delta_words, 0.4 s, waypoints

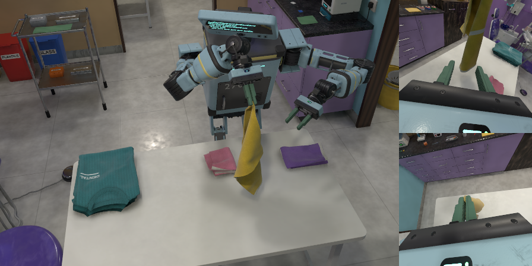R 148 810 1099, 20 67 -71, -96 0 -27, 4. L 341 1027 1233, -70 38 -60, -65 -1 76, 50. Base. Camera 2172, -3 65 76, 100 5 0

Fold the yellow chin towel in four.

R right 0 tipaway 0 close 4 L left 2 near 6 cw 1 B500500500
